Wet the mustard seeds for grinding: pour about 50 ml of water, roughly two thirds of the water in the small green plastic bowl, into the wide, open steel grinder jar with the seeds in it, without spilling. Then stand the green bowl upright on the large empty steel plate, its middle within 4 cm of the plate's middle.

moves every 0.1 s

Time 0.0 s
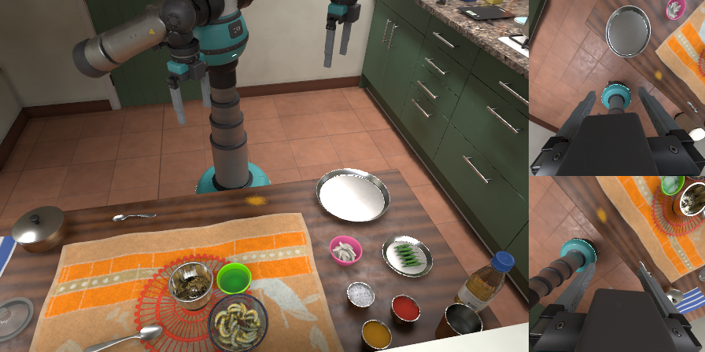C544 R457624434500600499443500418080e398594448 L548609474500600500443500418080e541560539

hold
R500504498
R500509494499500500493
R501519488495499498500
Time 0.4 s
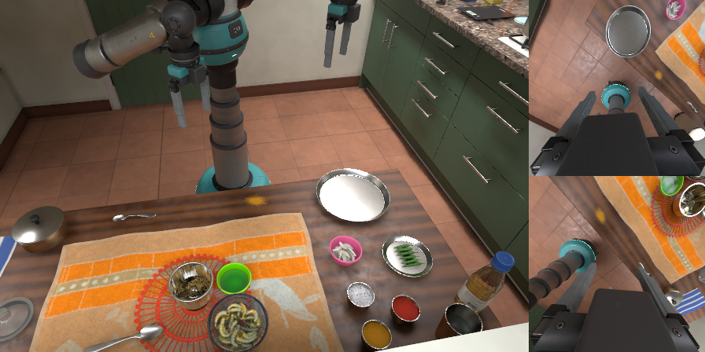C544 R457626433500600499443499418077e397595449 L548609474500600500443500418080e541560539

R503529481490498496489
R504537475486498494500
R505541471484498493491
R506542469483498493500
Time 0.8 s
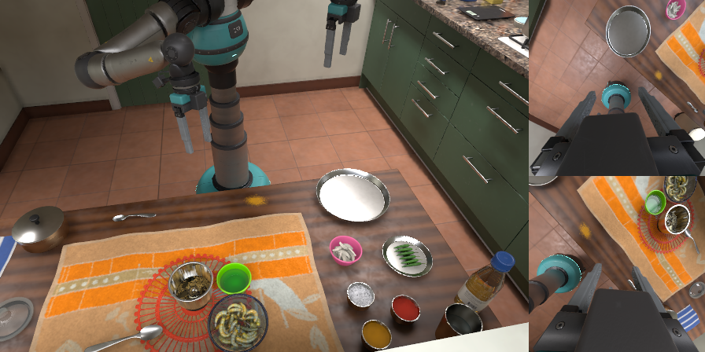C544 R459641423509598481444489418057e393605454 L548609474500600500443500418080e541560539

R508541468482497493491e488518517
R510539467482497493500
R511538465482498493491
R514537464486498494500
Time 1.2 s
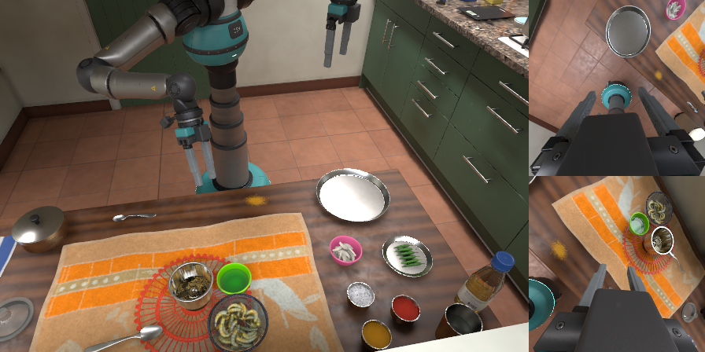C544 R464660407520587455445472421039e389611459 L548609474500600500443500418080e541560539

R518537464492499496494
R518530468496499498500
R514520475
R510513481e518487483
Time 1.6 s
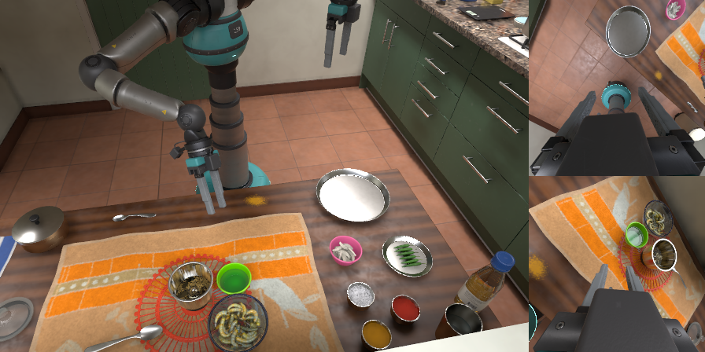C544 R470671396523584451446470422033e396605451 L548609473500600500443500418080e541560539

R509511482499501500500e515504491
R510511482499501500496e514523498
R515516477e522544502
R522521470e535550502
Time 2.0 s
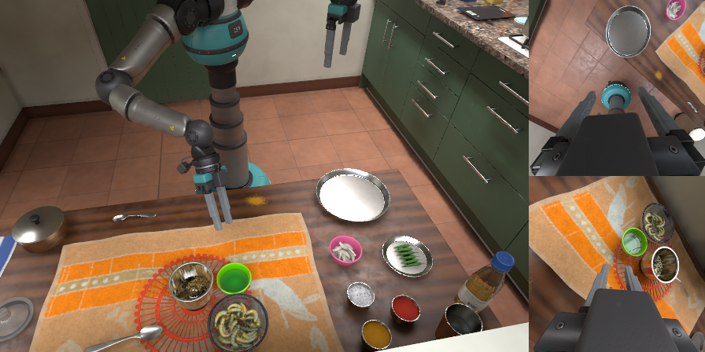C544 R476678385523584451445469422029e404615450 L548609474500600500443500418080e541560539

R526520469500499500500e541538499
R523516471
R517512478
R511508485
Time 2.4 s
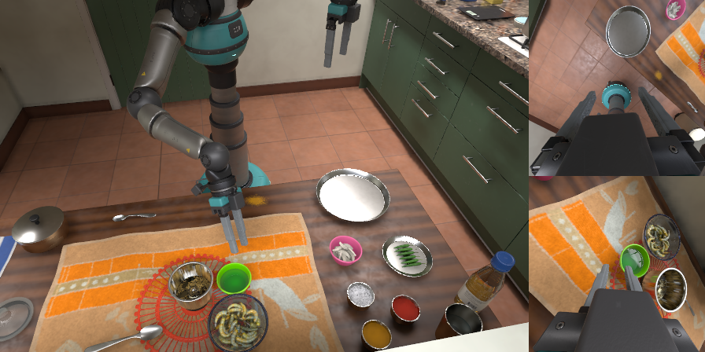C544 R485684375523584451446469422029e420627449 L548609474500600500443500418080e541560539

R505504492
R501501497
hold
hold
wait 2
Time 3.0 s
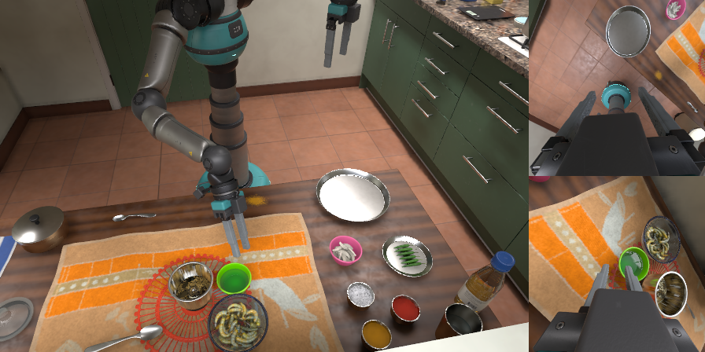C544 R486685373523584450446469422029e423628449 L548609474500600500443500418080e541560539

R500501498
R502503496
R504507493
R505511491
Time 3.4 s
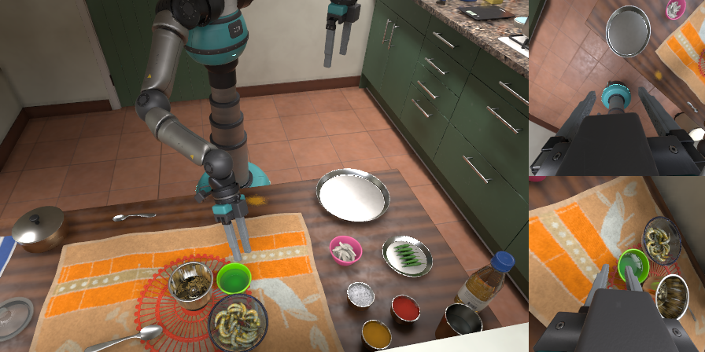C544 R487687371523584451445469422029e426628449 L548609474500600500443500418080e541560539

R505514489
R506515489
R505513490
R503511493500500500495
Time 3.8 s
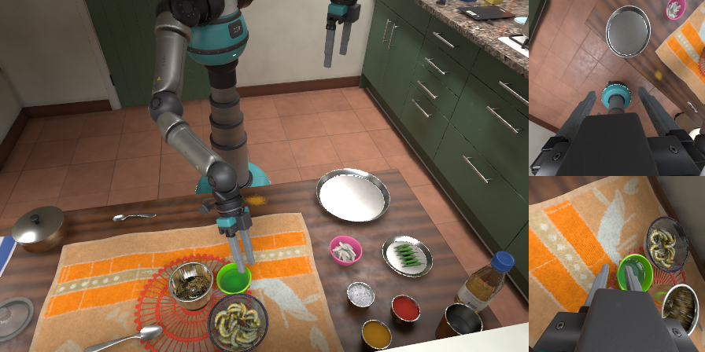C544 R489693366523584451445469422029e434630448 L548609474500600500443500418080e541560539

R502508496
R501505497500500500495
hold
R500501500
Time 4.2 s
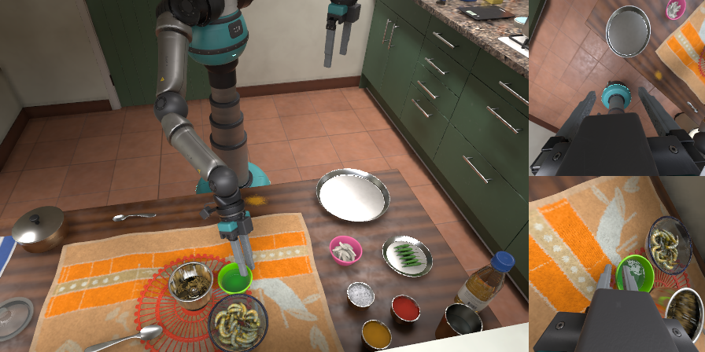C544 R489695365523584451445469422020e438630448 L548609474500600500443500418080e541560539

hold
R500500500500500500495
R500500500
R500500500500500500496
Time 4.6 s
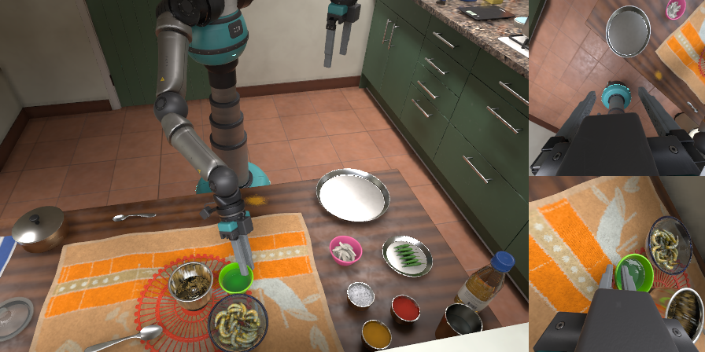C544 R489695365523584451445469422015e438630448 L548609474500600500443500418080e541560539

hold
R500500500500500500497
hold
R500500500500500500497
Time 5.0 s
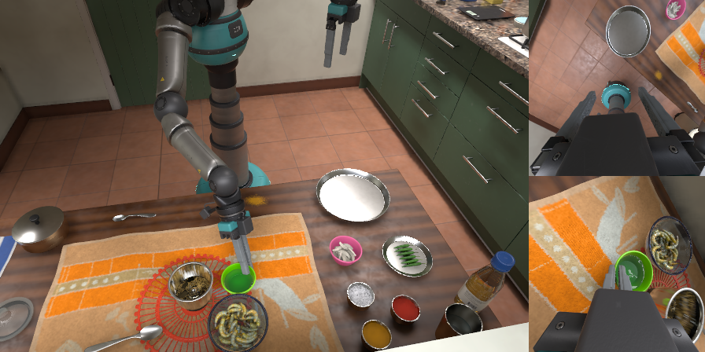C544 R490695365523584451445469422005e437630448 L548609474500600500443500418080e541560539

hold
hold
R500500500500500500505
hold
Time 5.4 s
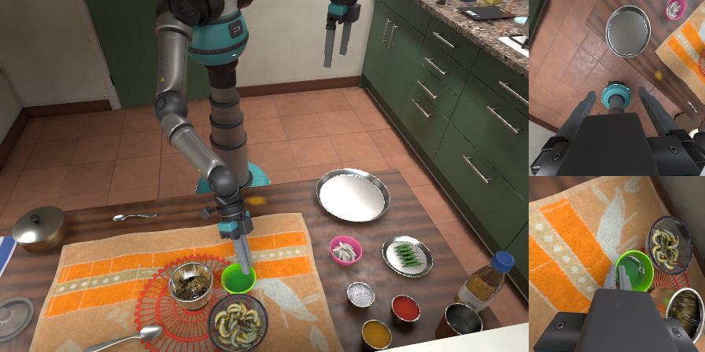C544 R490695365523584451445469422004e437630448 L548609474500600500443500418080e541560539

hold
hold
hold
hold
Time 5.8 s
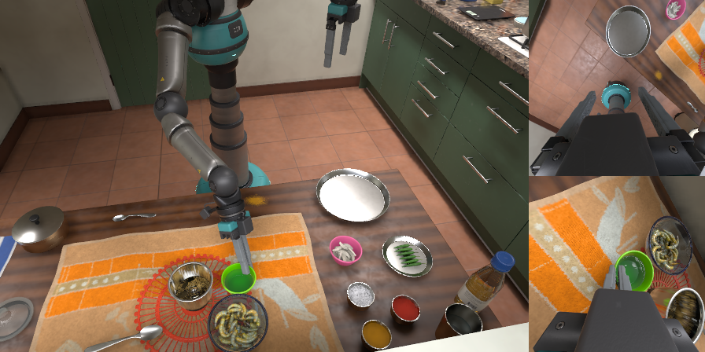C544 R490695365523584451445469422004e438630448 L548609474500600500443500418080e541560539

hold
hold
hold
R500498501
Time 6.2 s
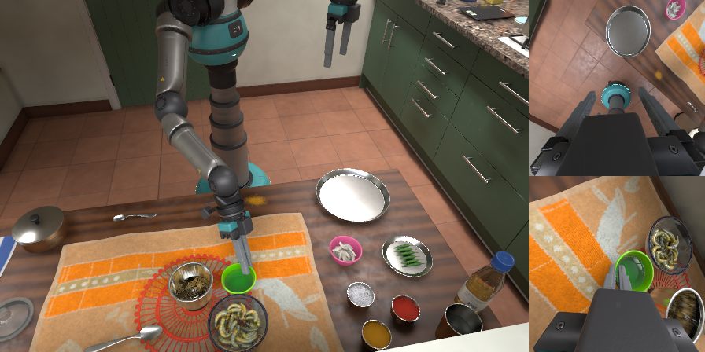C544 R490695365523584451445469422004e438630448 L548609474500600500443500418080e541560539

R500495502
R501490504
R502485505
R502479505
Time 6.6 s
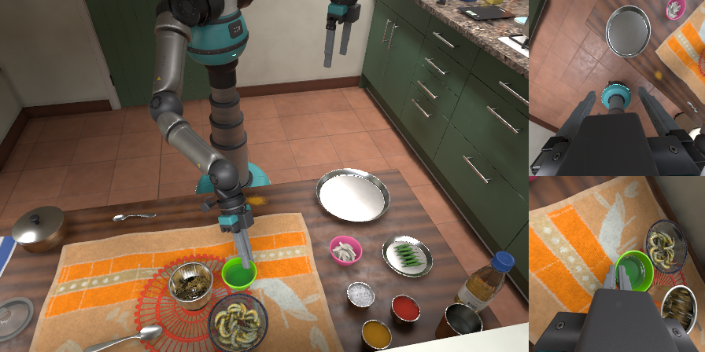C544 R490690367523584451445469422004e434629448 L548609474500600501443500418080e541560539

R501475504
R501475502
R500477500
R499480499
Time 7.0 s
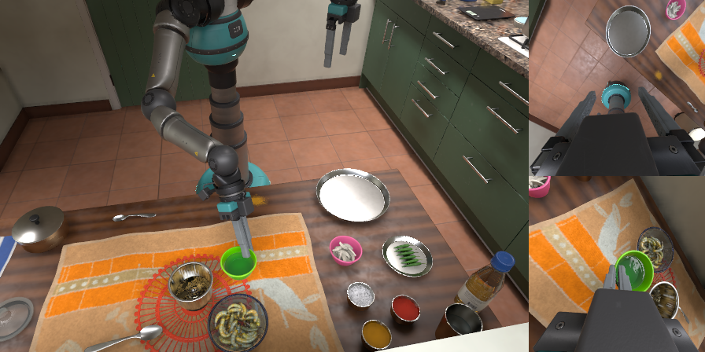C544 R490681368523584451445469422004e430627447 L548609474500600501443500418080e541560539

R497483497
R494486496
R490488494
R485490492
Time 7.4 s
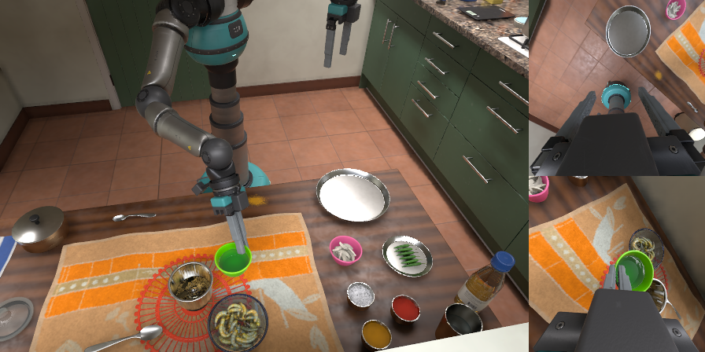C544 R487674366523584451445469422004e428624445 L548609474500600501443500418080e541560539

R483492490500500499500
R481495489500500495500
R480497488499500492500
R481497488498500491500
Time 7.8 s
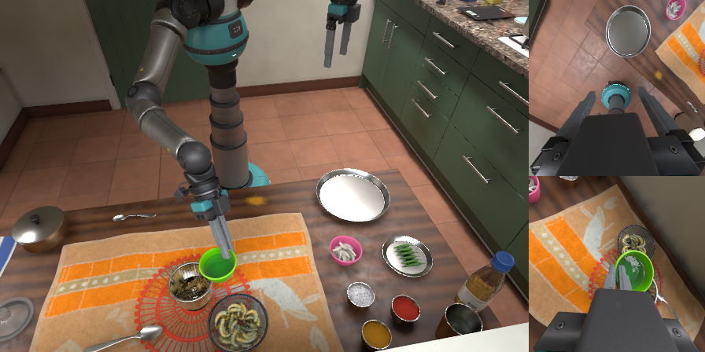C544 R479672361530581450443473422004e422621445 L548609474500600500443500418080e541560539

R485498490499500493500
R490500494500500496500
R494500496
hold
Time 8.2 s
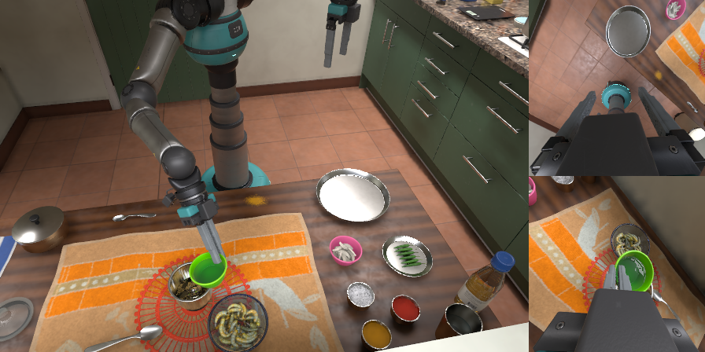C544 R475672358534580450442476422004e419621446 L548609474500600500443500418080e541560539

hold
hold
hold
hold
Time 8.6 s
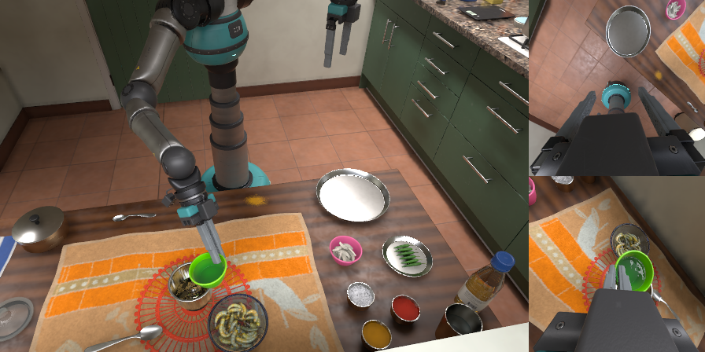C544 R475672358534580450442476422004e419621446 L548609474500600500443500418080e541560539

hold
hold
hold
hold
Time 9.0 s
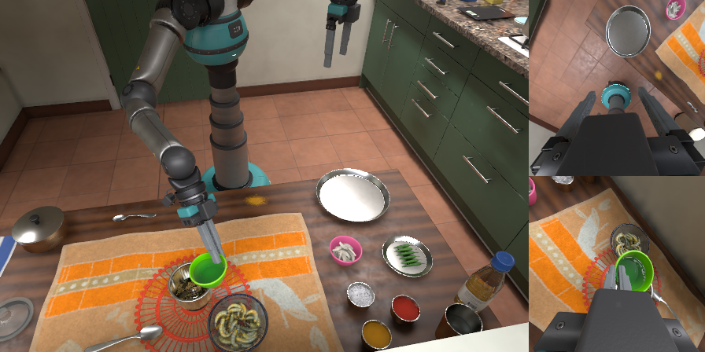C544 R475672358534580450442476422004e419621446 L548609474500600500443500418080e541560539

hold
hold
hold
hold
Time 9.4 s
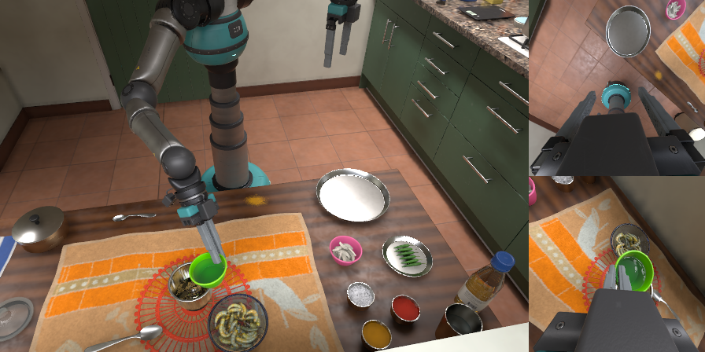C544 R475672358534580450442476422004e419621446 L548609474500600500443500418080e541560539

hold
hold
hold
R498498500500500495500
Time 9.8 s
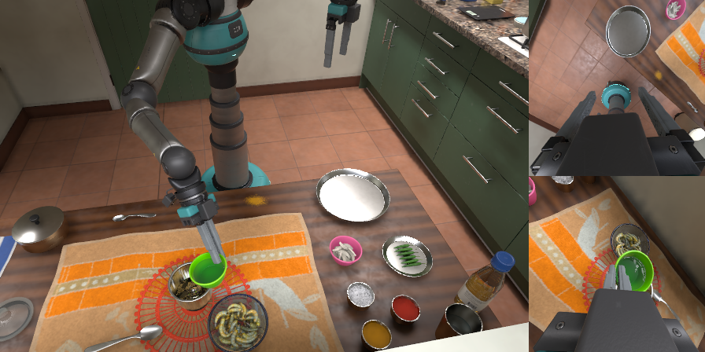C544 R475672358535579450442477422004e419621446 L548609474500600501443500418080e541560539

R497498499501500491500
R496498498500500490500
R496498498499500490500
R496498498499500491500
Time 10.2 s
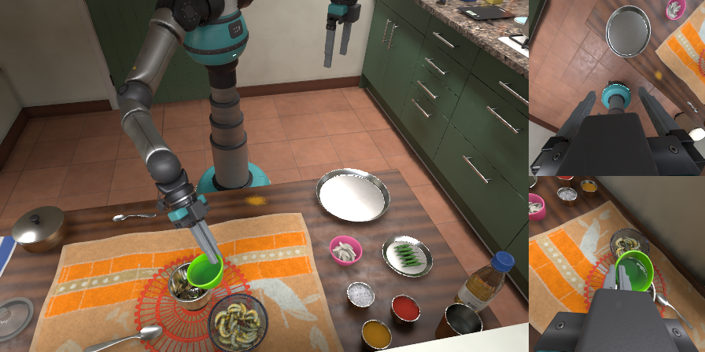C544 R473671358546573450439486422004e416622448 L548609474500600500443500418080e541560539

R495498498499500492500
R497498499499500492500
R498498499499500493500
R499499500499500493500
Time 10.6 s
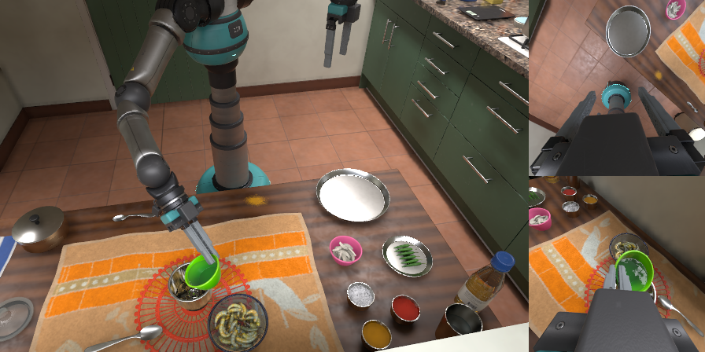C544 R472670357554567450438492422004e414623449 L548609474500600500443500418080e541560539

R499499500499500493500
R499499500500500493500
R499499500500500493500
R499499500499500493500
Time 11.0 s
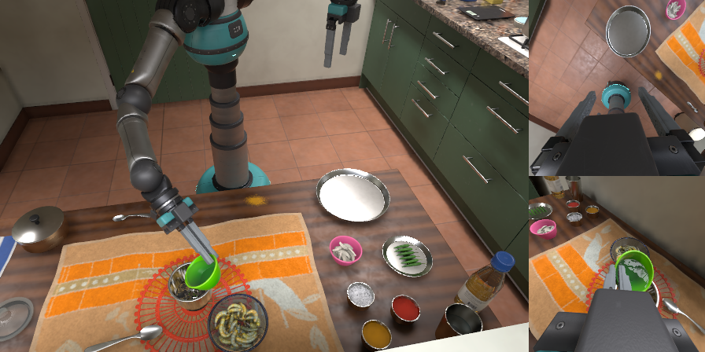C544 R472670357561561450437498422004e413626451 L548609474500600500443500418080e541560539

R499499500499500493500
R499499500499500493500
R499499501499500493500
R499499501499500493500
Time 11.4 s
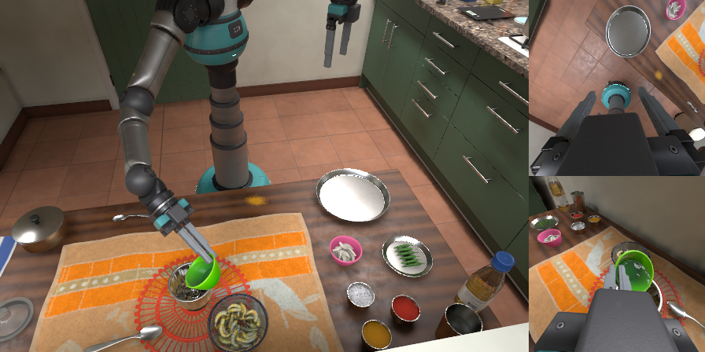C544 R471669357568553449438504422004e414629453 L548609474500600501443500418080e541560539

R498499500499500493500
R499500500499500493500
R500499500499500493500
R499499500499500493500
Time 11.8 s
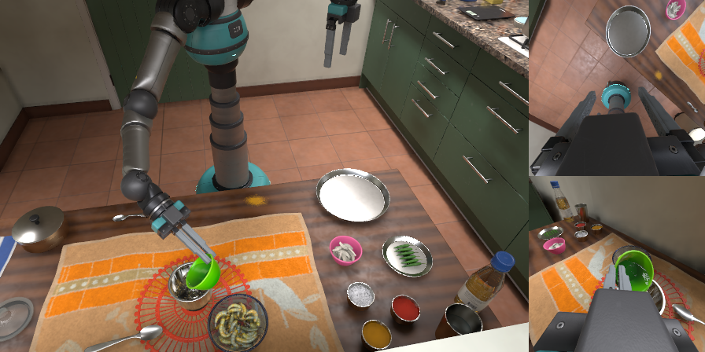C544 R471669357573545448438510422004e415632454 L548609474500600500443500418080e541560539

R498499500499500493500
R499500500500500493500
R499500500500500493500
R499500500500500495500
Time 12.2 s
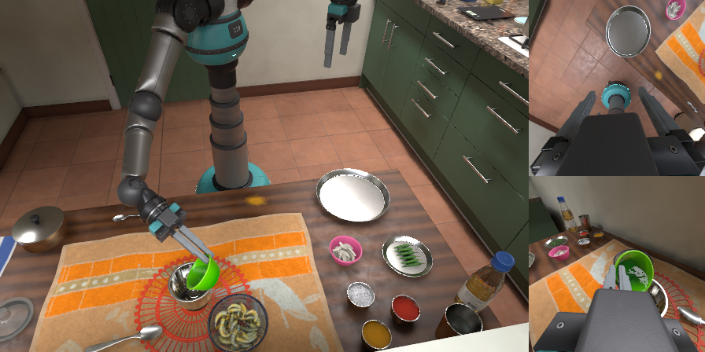C544 R470669357577538448440515422004e418633454 L548609474500600500443500418080e541560539

R499500501500500496500
hold
R500500500499500499500
hold
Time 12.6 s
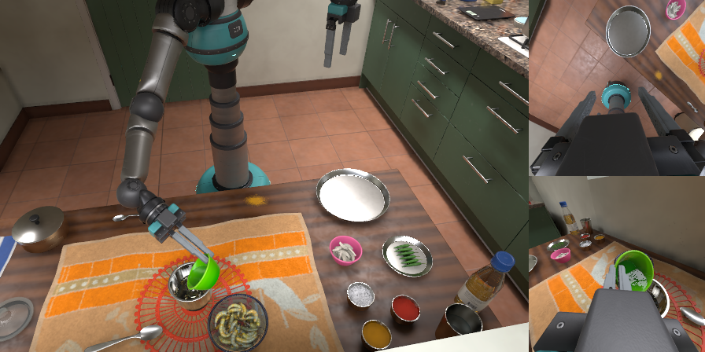C544 R470669357578534448440517422004e419634455 L548609474500600500443500418080e541560539

hold
hold
hold
hold
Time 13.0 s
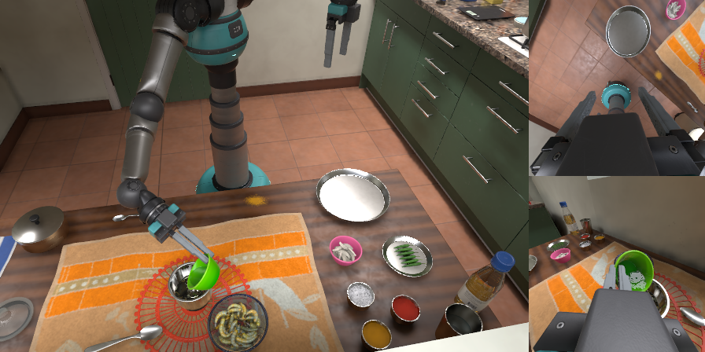C544 R470669357578534448440517422004e419634455 L548609474500600500443500418080e541560539

hold
R500500500501500502500
R501500500501500504500
R502500500500500508500
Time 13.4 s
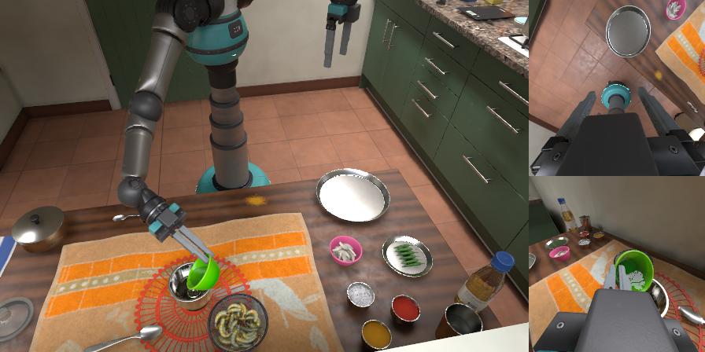C544 R470669357577537448440516422004e418633455 L548609474500600500443500418080e541560539

R502500500501500511500
R503501499501500514500
R503501499502500517500
R503502500502500519500e490479489
